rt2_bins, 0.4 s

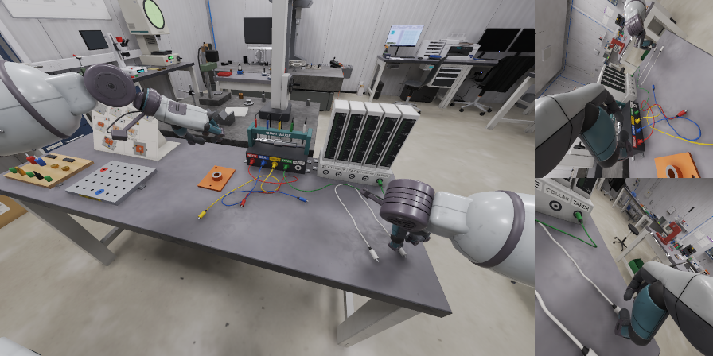R 590 -301 34, -12 -13 -98, 59 -81 4, 9, tips 24 37 133, 26 79 135, 8 54 93. L 659 337 252, 52 -1 -86, -25 96 -16, 9, tips 25 -37 133, 26 -79 135, 9 -55 93. Base. Camera 216 22 535, 73 20 -65, 26 -96 0

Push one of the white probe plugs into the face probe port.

0 129 128 111 129 127 123 235 128 128 128 128 128 128 128 128 128 128 128 128 128 128 128 236 128 128 128 128 128 128 128 128 128 128 128 128
